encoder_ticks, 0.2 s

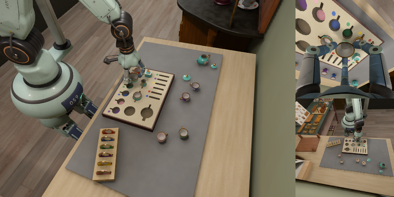R joints -20 17 125 -4 32 -69, 348 134 106, -1 0 -100, -5 100 0, 46, tips 0 -30 146, 27 16 146, -26 16 146. Torso joints 280. Base. Camera 660 -344 682, -28 53 -80, 93 36 -8
1819,2238,3470,1999,2409,1260,46,0,-30,146,27,16,146,-26,16,146,280,0,0,2048

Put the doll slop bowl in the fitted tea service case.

1919,2234,3470,2010,2408,1151,31,0,-20,144,16,9,142,-14,8,142,280,0,0,2048
